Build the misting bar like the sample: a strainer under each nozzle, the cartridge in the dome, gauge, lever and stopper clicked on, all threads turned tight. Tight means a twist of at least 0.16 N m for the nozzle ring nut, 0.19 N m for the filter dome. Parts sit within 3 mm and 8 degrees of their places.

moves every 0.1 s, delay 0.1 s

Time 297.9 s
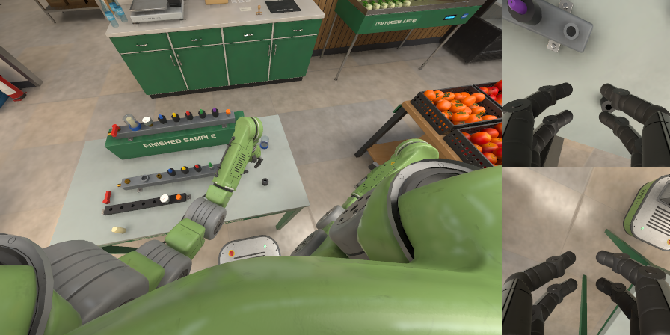C562 R617668314500600500419500441022t518481646i518519647m482519646r482481646e561628266 L500673338499600500575501566031t519524647i518476647m482476647r482524647e467628271 E490562

L536523486500461500500
L524528490500463499500
L513526494501471499500
L504519497501482499500
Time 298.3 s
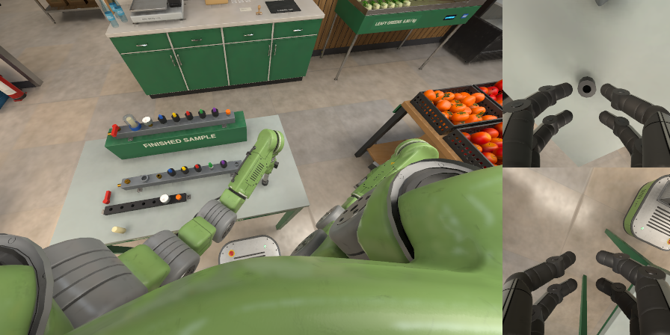C562 R617668314500600500419500441022t518481646i518519647m482519646r482481646e560628266 L513682333499600499534501594031t519524647i518476647m482476647r482524647e471631270 E490562

L500511498500491499500
L498504498500497499500
L499500499
hold
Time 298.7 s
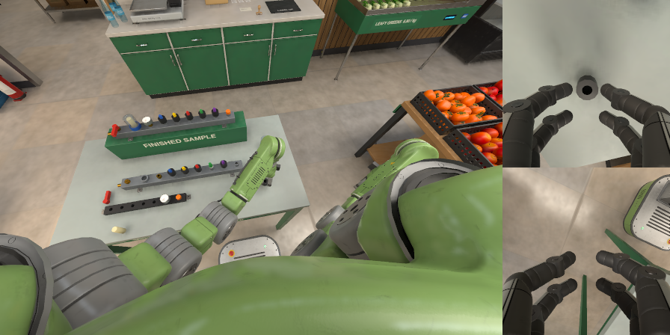C562 R617668314500600500419500441022t518481646i518519647m482519646r482481646e561628266 L515688332500600500517500599031t519524647i518476647m482476647r482524647e472632269 E490562

hold
L498508500
L498516500
L498518500
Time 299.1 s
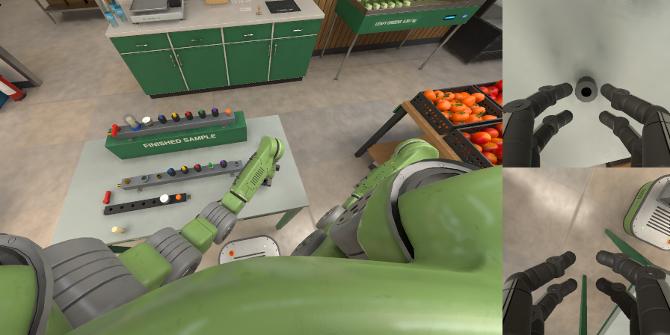C562 R617668314500600500419500441022t518481646i518519647m482519646r482481646e560628266 L515692333500600500517501599031t519524647i518476647m482476647r482524647e471632269 E490562

L499516500
L499514499
L499510498t500496500i500504500m500503500r500496500
L499506498t500494500i500506500m500506500r500494500
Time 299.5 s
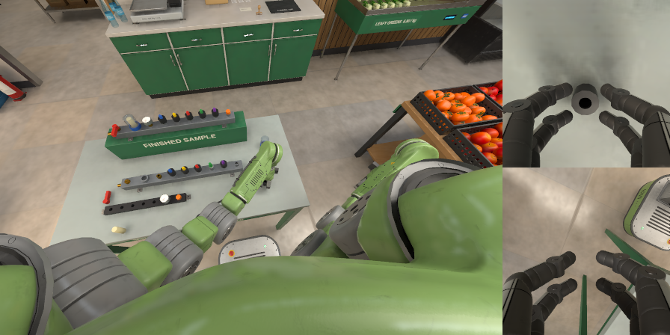C563 R617668314500600500419500441022t518481646i518519647m482519646r482481646e560628266 L515698333500600499517501599030t519523647i518477647m482476647r482524647e471633269 E490562

L499504499t500494500
Lt500494500i500506500m500506500r500494500
Lt500498499i500503499m500502499r500498499
Lt500494498i500508497m500507497r500492497
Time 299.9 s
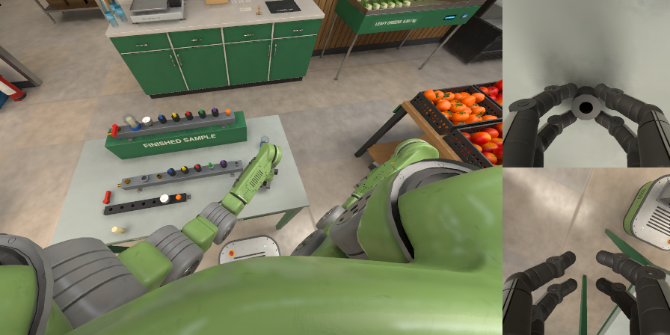C562 R617668314500600500419500441022t518481646i518519647m482519646r482481646e560628266 L514699333500600500517500599017t519516647i518483647m482482647r482517647e471633269 E490562

Lt500492497i500512496m500512496r500488496
Lt500494498i500509497m500509497r500491497
Lt500494498i500509497m500509497r500490497
L500498499i500509497
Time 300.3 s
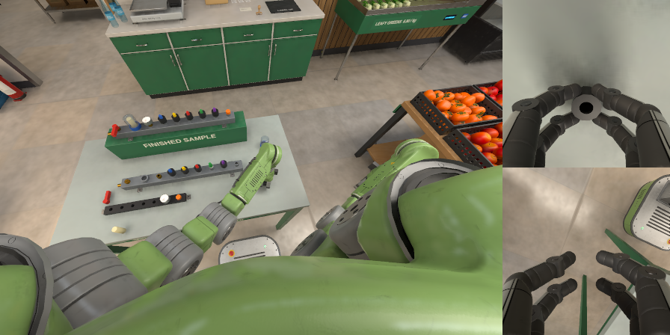C562 R617668314500600500419500441022t518481646i518519647m482519646r482481646e561628266 L514699333500600500517500599011t519513646i518487646m482486645r482515646e471633269 E490562

L500492499
L499485499500498500500
L498475499500487500500i500508497m500508498r500492497
L495466499500473500500t499496498m500507498
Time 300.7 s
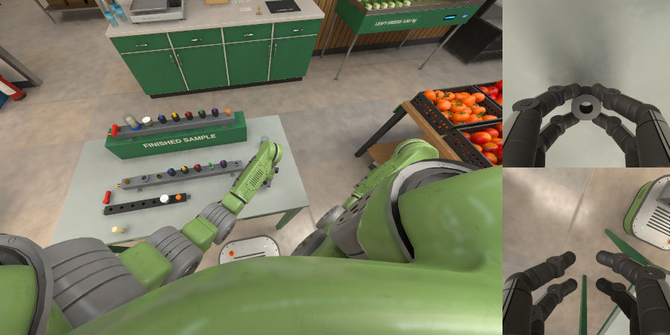C563 R617668314500600500419500441022t518481646i518519647m482519646r482481646e560628266 L514693333500600500509500600010t519513646i518487646m482486645r482514646e471633269 E490562

L490459501500459500500
L483458503500449500500
L475461505500444500500
L468467506499443501500t500494498i500509497m500509497r500491497
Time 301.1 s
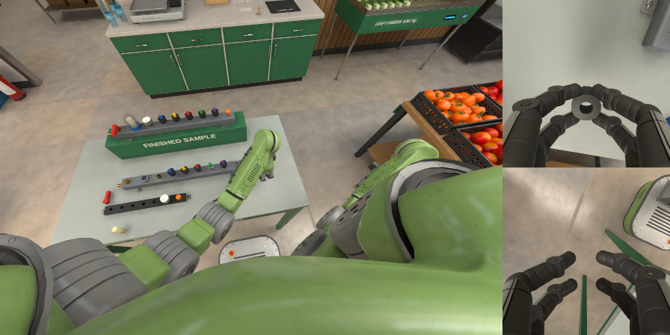C562 R617668314500600500419500441022t518481646i518519647m482519646r482481646e560628266 L507676334500600501442499581010t518513646i518487646m482486646r482514646e468632269 E490562

L462474508499443500500r500490497
L457480510499444500500i500510496r500490496
L454487510499444500500i500509497
L453492510499443501500t500495498i500508497m500508497r500491497
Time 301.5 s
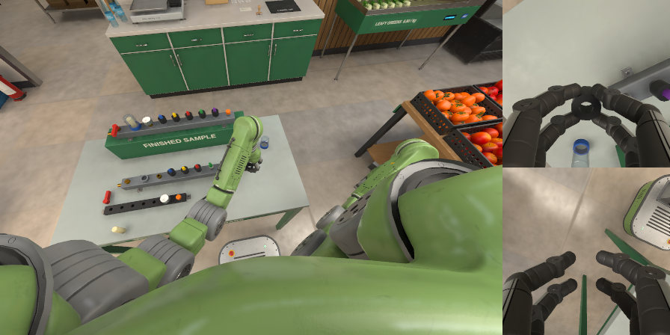C562 R617668314500600500419500441022t518481646i518519647m482519646r482481646e561628266 L492667338501600500402501520010t519513646i518487646m482486646r482514646e464631271 E490562

L453496510499444501500t500496499i500507498m500507498r500492498
L453498510500445501500m500506498r500493498
L453499509500445501500t499497499i500506498r500493498
L453500509500444500500i500505498m500504498r500495498
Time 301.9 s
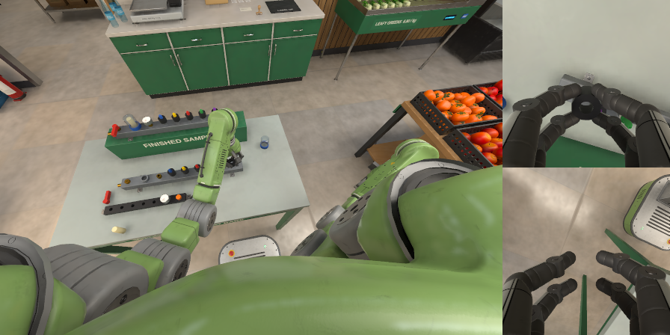C563 R617668314500600500419500441022t518481646i518519647m482519646r482481646e561628266 L472666342500600500420500439010t519513646i518486646m482486646r482515646e457631272 E490562

L455500509500444500500t499498499i500503499m500503499r500496498
L457499509500445501500t500499500m500502500r500497499
L464499508500448501500i500502499
L471500505500452500500i500503499m500503499
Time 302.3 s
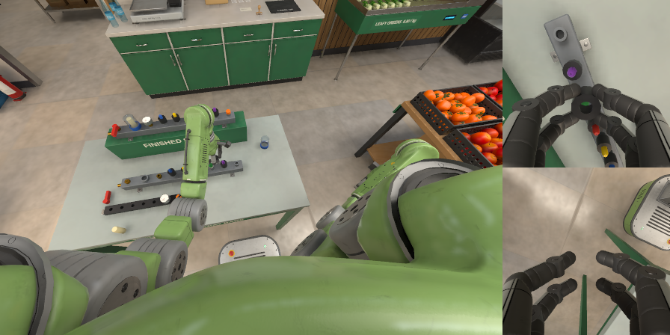C563 R617668314500600500419500441022t518481646i518519647m482519646r482481646e561628266 L453666347500600499492500400012t519514646i518486646m482485646r482515646e450631274 E490562

L481502503501467500500
L489504501501483501500i500502499m500502499r500497499
L495502500500493501500t500499499m500501499r500498499
Li500501500m500501500
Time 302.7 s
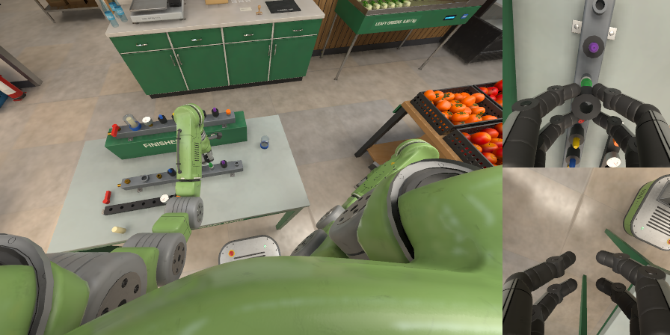C563 R617668313500600500419500441022t518481646i518519647m482519646r482481646e561628266 L446667348500600500535500406012t519514646i518485646m482485646r482515646e447632276 E490562

hold
Lt499498500i500504499m500504499r500495499
L499501498t499495499i500509497m500509497r500491497
L499510498
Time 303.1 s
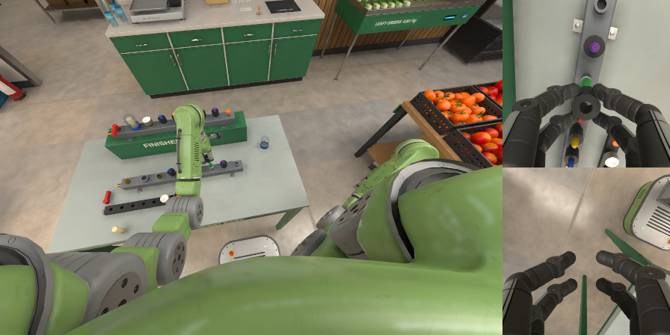C563 R617668314500600500419500441022t518481646i518519647m482519646r482481646e561628266 L446667348500600500535500406012t519514646i518485647m482485646r482515646e446632276 E490562

L499520498t500496499i500506498m500506498r500494498
L499523499t500498499i500504499m500504499r500496499
L500522499t500499499i500503499m500502499r500497499
L500520498i500502499r500498499
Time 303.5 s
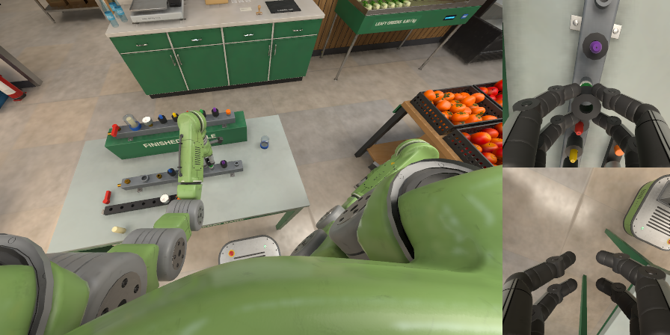C563 R617668314500600500419500441022t518481646i518519647m482519646r482481646e561628266 L446677348500600499535499406011t519513646i518486647m482485646r482515646e447635274 E490562

L499517498t500499499m500501499
L499513499t500499500i500501500
L499510499i500502499
L499507499t499497499i500505498m500505498r500494498
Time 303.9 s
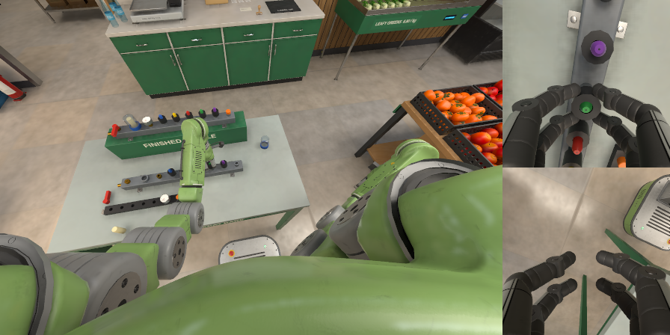C563 R617668314500600500419500441022t518481646i518519647m482519646r482481646e561628266 L446683348500600500535500406012t519514646i518485647m482485646r482515646e447636273 E490562

L499504498
L499501499501500500500i500504499m500504499r500496499
Lt500498499r500496499
Lt500497499i500505498m500504499r500495498
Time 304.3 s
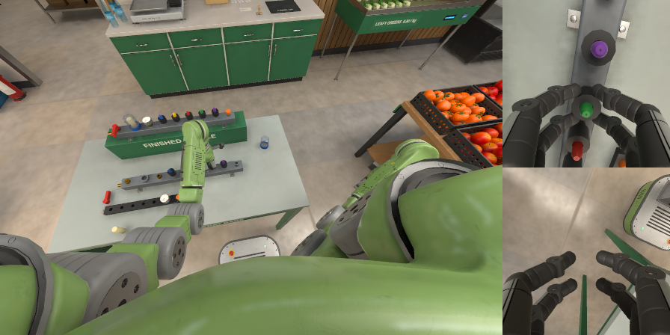C562 R617668314500600500419500441022t518481646i518519647m482519646r482481646e561628266 L446685348500600500535500406011t518513646i518486646m482485646r482515646e446637272 E490562

L499501499
L499501499500504500500
L499501499500524500500
L499501498500545500500t500496499m500505499r500493498
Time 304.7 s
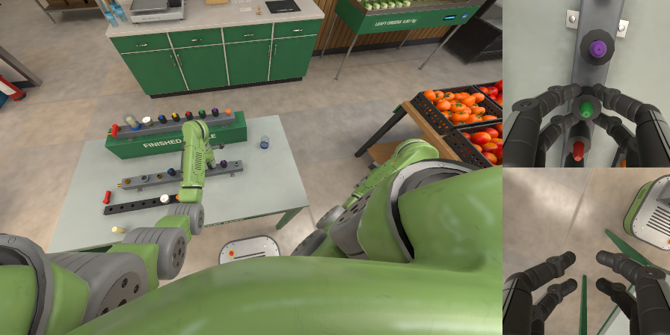C562 R617668314500600500419500441022t518481646i518519647m482519646r482481646e561628266 L446685348500600500520500402011t519513646i518487646m482486646r482515646e446637272 E490562

L499501498500554500500i500506499
L499501499500556500500i500506498m500505498
L499501499500556500500t499497499i500505499r500494499
L499501499500556500500t499498499i500504499m500502499r500496499
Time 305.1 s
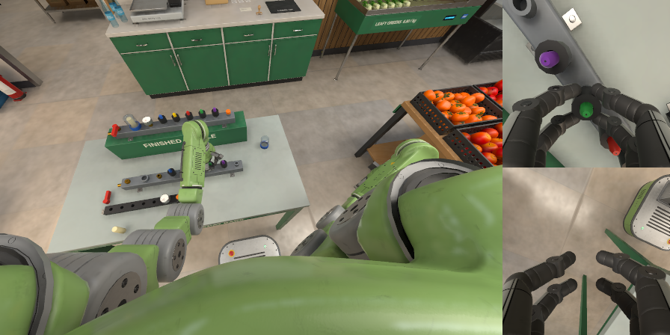C562 R617668314500600500419500441022t518481646i518519647m482519646r482481646e561628266 L446685348500600500451500413010t519513646i518486646m482486646r482515646e446636272 E490562

L499501499500557500500t499499499i500503499r500497499
L499501499500557500500i500502499m500501500r500498499
L499501499500556500500t500499500i500501500m500501500
L499501499500556500500t500497499i500505498m500504499r500495498
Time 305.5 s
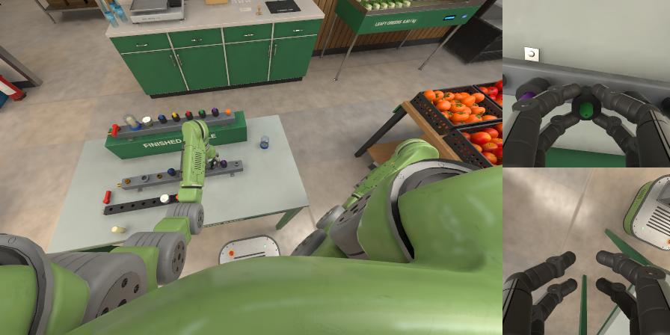C562 R617668314500600500419500441022t518481646i518519647m482519646r482481646e561628266 L446685348500600500402500479011t519513646i518486646m482486646r482515646e446636272 E490562

L499501499500556500500t500495498i500508497m500508497r500491497
L499501499500557501500r500492497
L499500499500557501500t499496499i500507498m500506498r500493498
L499500499500556500500
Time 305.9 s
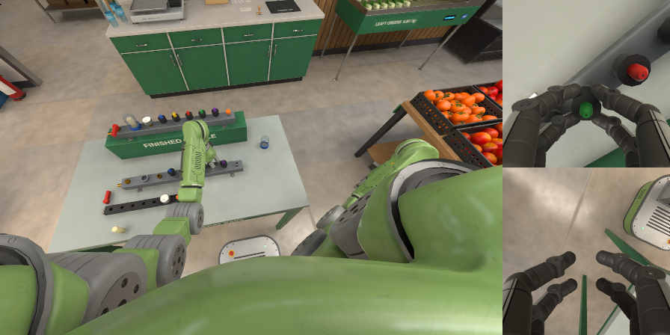C562 R617668314500600500419500441022t518481646i518519647m482519646r482481646e561628266 L446685348500600500419500559010t519512645i518486646m482486645r482514646e447635272 E490562

L499500499500556500500t499496499i500508498m500507498r500493498
L499500499500556500500i500507498m500506498
L500501499500556500500t499498499i500505498m500504499r500495499
L499501499500555499500t499499499i500504499m500503499r500497499
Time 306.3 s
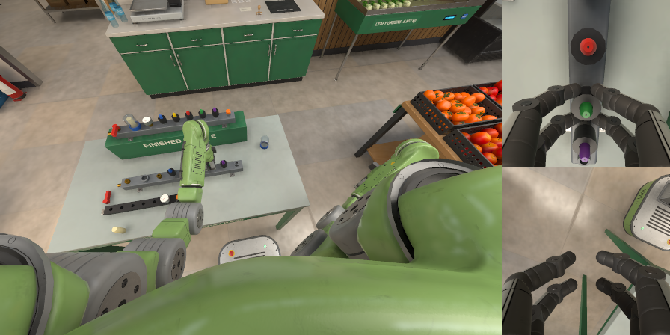C562 R617668314500600500419500441022t518481646i518519647m482519646r482481646e561628266 L446685348499600500491500600010t519512646i518486646m482486646r482514646e447634272 E490562

L499500499500556499500i500503499m500502499r500498499
L499500499501556500500t499500500i500502500m500501500r500499500
L500501499501556500500t500498500i500504499m500503499r500496499
L499501499500555500500t500496499i500507498m500506498r500493498
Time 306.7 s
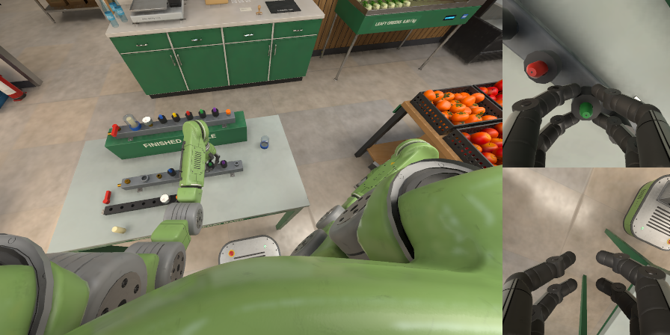C562 R617668314500600500419500441022t518481646i518519647m482519646r482481646e561628266 L446685348500600500575500566011t519513646i518486646m482485646r482515646e447633272 E490562

L499500499500555500500
L499500499500556500500t500497499i500505498m500504499r500495498
L499501499500556500500t499499499i500503499m500503499r500497499
L499500499500552500500m500502500
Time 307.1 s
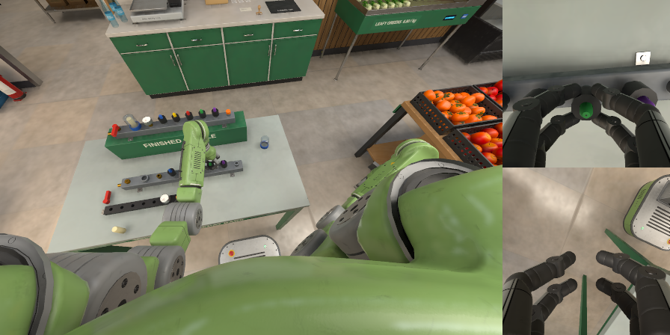C562 R617668314500600500419500441022t518481646i518519647m482519646r482481646e561628266 L446685348500600500600500498010t519513646i518486646m482486646r482514646e447632271 E490562

L499500499500533499500t499501500i500500499m500499500r500500499
L500501499500513499500t500505500i500496500m500496500r500504500
L499500499500503500500t500508501i500493501m500493501r500506501
Lt500508501i500493501m500493501r500507501
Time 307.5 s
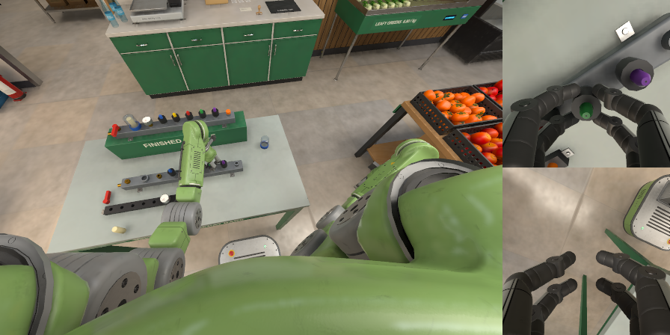C562 R617668314500600500419500441022t518481646i518519647m482519646r482481646e561628266 L446685348500600500591500458018t519517646i518484646m482483646r482517646e447630271 E490562

Lt500505501i500493501m500494501
L500499499i500497500m500498500r500502500
Li500499500
hold
L499499499500488500500t500499500
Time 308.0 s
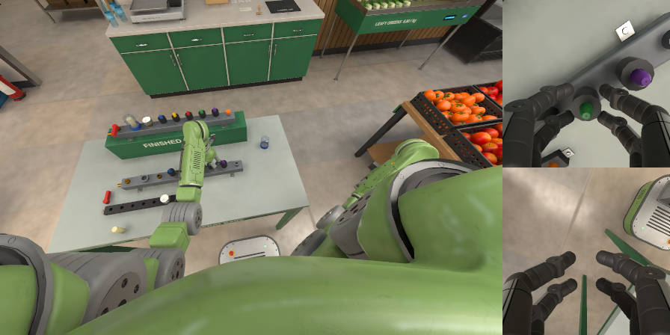C563 R617668314500600500419500441022t518481646i518519647m482519646r482481646e561628266 L446685348500600500591500458028t519522647i518478647m482478647r482522647e447630271 E490562

L499500499500466500500
L499500499500451500500
L500500499500447500500
L500499499500446500500
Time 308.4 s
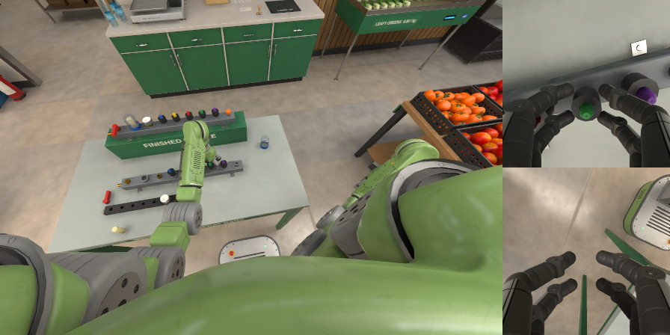C563 R617668314500600500419500441022t518481646i518519647m482519646r482481646e561628266 L446685348500600500599500511027t519521647i518478647m482478647r482522647e447632271 E490562

L499499499500445500500
L499499499500446500500
L499500498500446500500
L499499499500446500500
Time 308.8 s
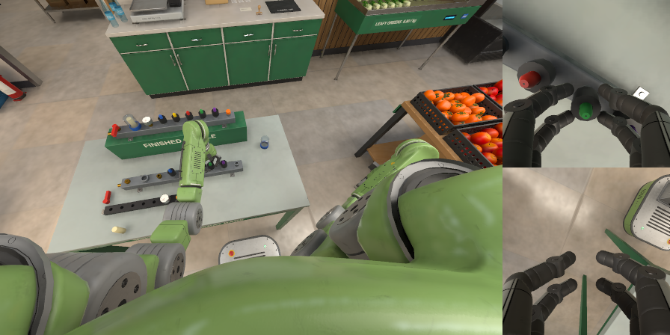C563 R617668314500600500419500441022t518481646i518519647m482519646r482481646e561628266 L446685348500600500560500580027t519521647i518478647m482478647r482522647e447633272 E490562

L499500499500446500500
L500500499500445501500
L500499499500446500500
L499499499500446500500
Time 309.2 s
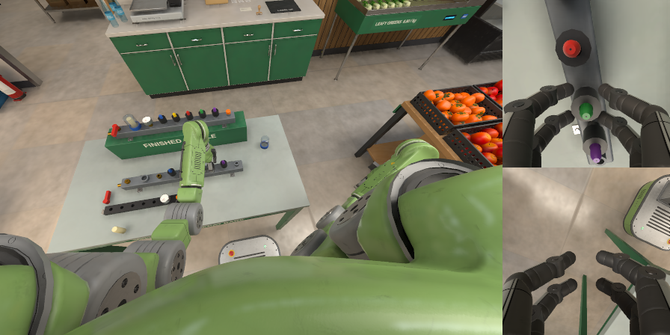C563 R617668314500600500419500441022t518481646i518519647m482519646r482481646e561628266 L446685348500600500482500598027t519521647i518478647m482478647r482522647e447634272 E490562

L499500498500446500500
L499499499500446500500
L499499499500446500500
L499499499500446500500
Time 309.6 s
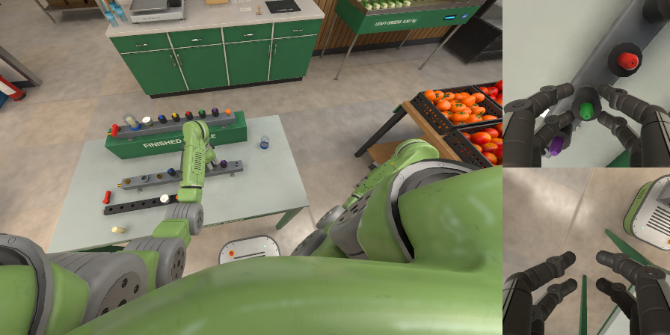C563 R617668314500600500419500441022t518481646i518519647m482519646r482481646e561628266 L446685348500600500416500554027t519521647i518478647m482478647r482522647e447635272 E490562

L500500499500446500500
L500500499500445500500
L499499499500446500500
L499499499500446500500
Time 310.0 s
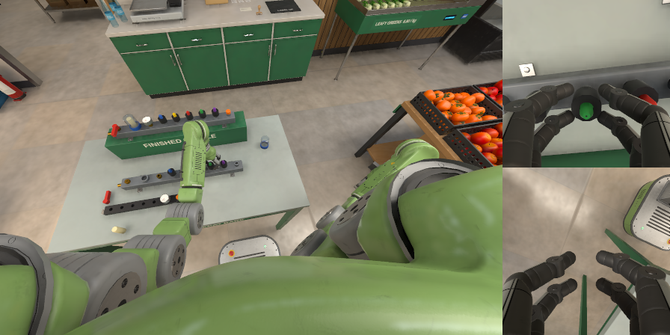C563 R617668314500600500419500441022t518481646i518519647m482519646r482481646e561628266 L446685348500600500401500484027t519521647i518478647m482478647r482522647e447635272 E490562

L499500499500446500500
L499500499500446500500
L499499499500446500500
L499499498500446500500
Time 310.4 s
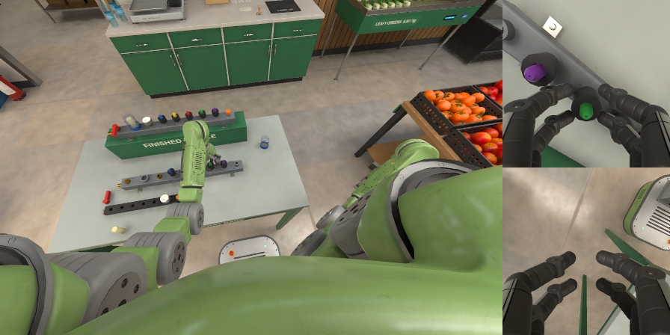C563 R617668314500600500419500441022t518481646i518519647m482519646r482481646e561628266 L446685348500600500453500412027t519521647i518478647m482478647r482522647e447636272 E490562

L499499499501446500500
L500500499501446500500t500494500i500505500m500505500r500495500
L500500499500445500500
L499499499500458500500t500494500i500505500m500505500r500495500
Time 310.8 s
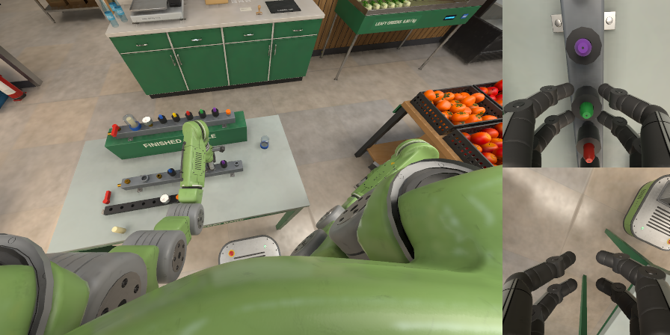C563 R617668314500600500419500441022t518481646i518519647m482519646r482481646e561628266 L446685348500600500522500403025t519520647i518479647m482479647r482521647e447636272 E490562

L499499499500480500500t500498500i500502500m500501500r500499500
L499499499500498499500t500493497i500509497m500508497r500492497
L499499499501508499500t500489495i500514494m500514494r500486494
L499499499501521500500t500494497i500508497m500508497r500492497
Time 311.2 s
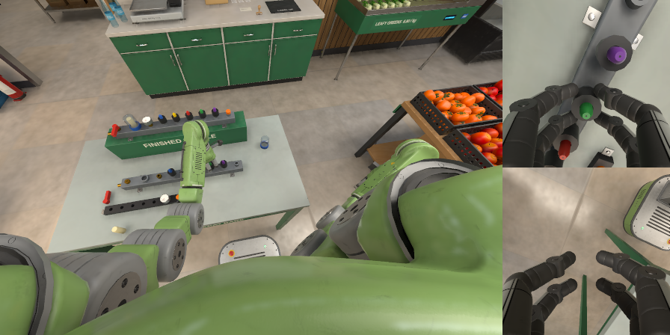C563 R617668314500600500419500441022t518481646i518519647m482519646r482481646e561628266 L446685348500600500555500416013t519514646i518485646m482485646r482515646e446636272 E490562

L499499499500539500500t499495498i500507497m500508497r500492497
L499499499500551500500t499493497i500509496m500510496r500490496
L499499499500554500500t499491496i500512495m500513495r500487495
L499499499500554500500t499489496i500515494m500515494r500485494
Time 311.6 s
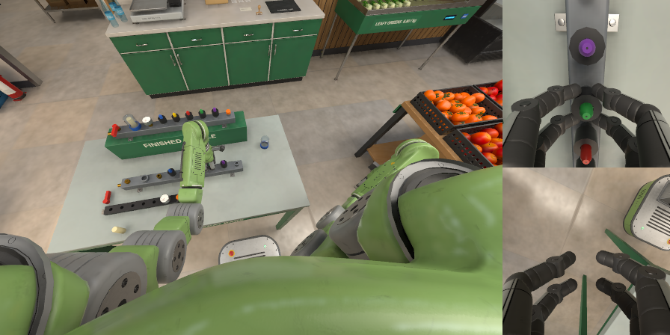C563 R617668313500600500419500441022t518481646i518519647m482519646r482481646e561628266 L446685348500600500508500400011t519513646i518487645m482486645r482514645e447636272 E490562

L499498499500554500500t499488495i500516493m500517493r500483493
L499498499501554500500i500517492m500517492r500483492
L499498499501554500500i500515493m500516493r500485493
L499498499500555500500t499491495i500513494m500514494r500487494
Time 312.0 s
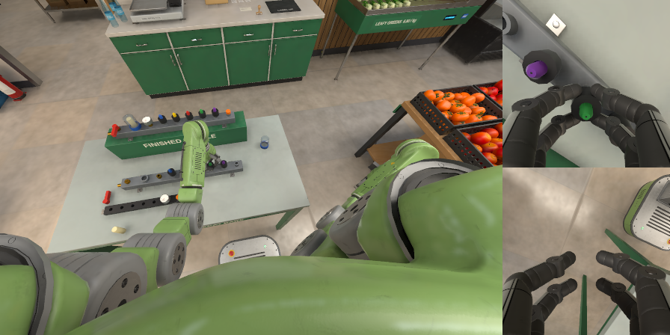C563 R617668313500600500419500441022t518481646i518519647m482519646r482481646e561628266 L446686348500600500425500433009t519512646i518487645m482487645r482512645e447636271 E490562

L500498499500555500500t499492496i500512495m500512495r500488495
L500498499500554500500i500511495m500511495r500489495
L499498499500554500500i500512495m500512495r500488495
L499498499500554500500t499490496i500514494m500514494r500486494
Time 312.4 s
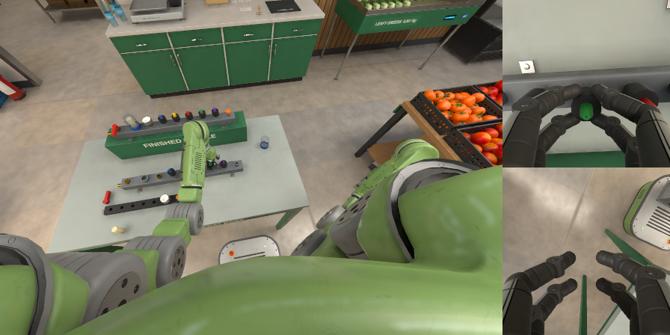C563 R617668313500600500419500441022t518481646i518519647m482519646r482481646e561628266 L446686348500600500400500499009t519512645i518487645m482487645r482513645e447635272 E490562

L499498499500554500500m500515494
L499498499500554500500
L499498499500554500500
L499498499500554500500i500513494m500514494r500487494
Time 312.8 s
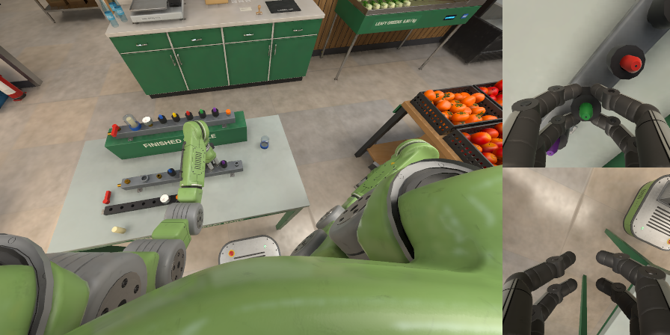C563 R617668313500600500419500441022t518481646i518519647m482519646r482481646e561628266 L446686348500600499431500573009t519512645i518487645m482487645r482513645e447634272 E490562

L499498499500554499500t499492496i500512495m500513495r500488495
L499498499501555499500m500512495
L499498499501555500500i500511495r500489495e500500499
L499498499500554500500
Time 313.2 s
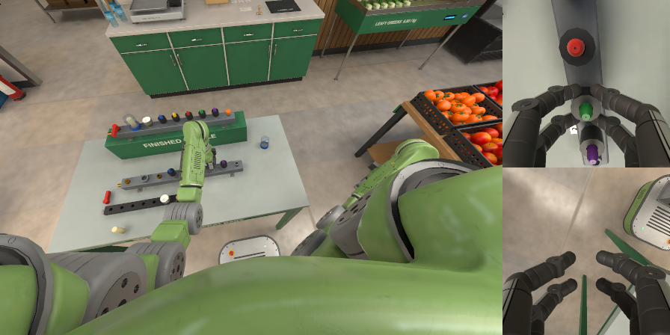C563 R617668313500600500419500441022t518481646i518519647m482519646r482481646e561628266 L446686348500600500517500599009t519512645i518487645m482487645r482513645e447633271 E490562

L499498499500554500500i500512495r500488495
L499498499501554500500t500491496i500513494m500514494r500487494
L499498499501554500500
L499498499500554500500
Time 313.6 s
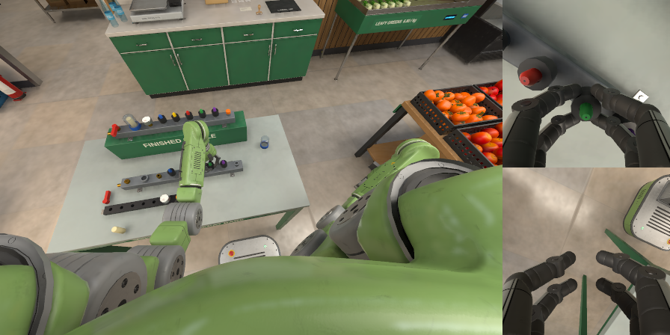C563 R617667313500600500419500441022t518481646i518519647m482519646r482481646e561628266 L446685348500600500583500555009t519512645i518487645m482487645r482513645e447631271 E490562

L499498499500554500500
L500498499500554500500
L499498499500554500500
L499498499500543499500t499492497i500511495m500512495r500488495
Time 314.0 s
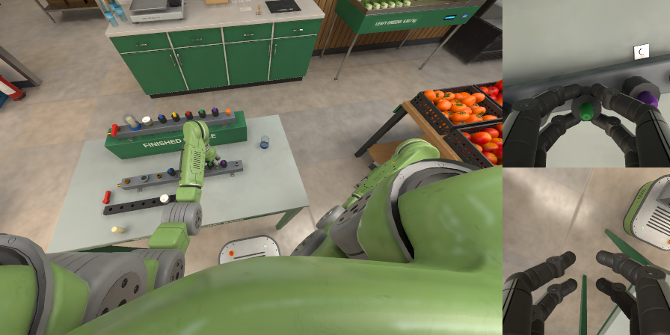C563 R617667313500600500419500441022t518481646i518519647m482519646r482481646e561628266 L446686348499600500599501487009t519512645i518487645m482487645r482513645e447630271 E490562

L500498499500522499500t499499499i500504498m500504498r500496498
L500498499501507500500t499507501i500495501m500495501r500505501
Lt499509501i500492501m500492501r500508501
L500498499500500500500t499509501i500491502m500491501r500508501
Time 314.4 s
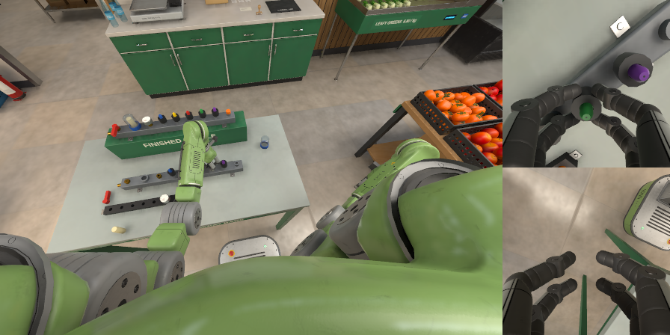C563 R617667313500600500419500441022t518481646i518519647m482519646r482481646e561628266 L446685348500600501586500449014t519515646i518485645m482485646r482515645e447629271 E490562

Lm500493501r500507501
Lt500502501i500497501m500497501r500503501
Lt500499500m500500501r500500501
L499500498500496500500t500499500i500501500m500501500r500499500
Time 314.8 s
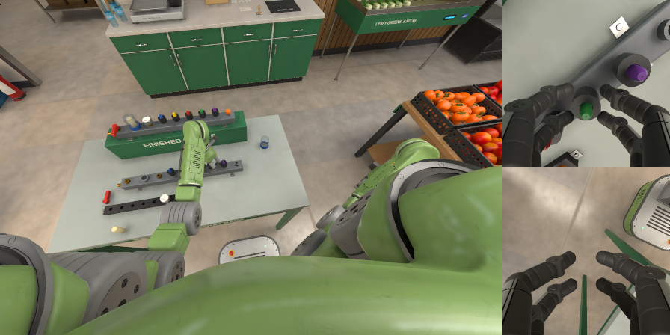C562 R617667314500600500419500441022t518481646i518519647m482519646r482481646e561628266 L446685348500600500586500449029t518523647i518478647m482477647r482523647e447629271 E490562

L499500498500477500500
L499500499500457500500
L499499499500448500500
L499499499500446500500
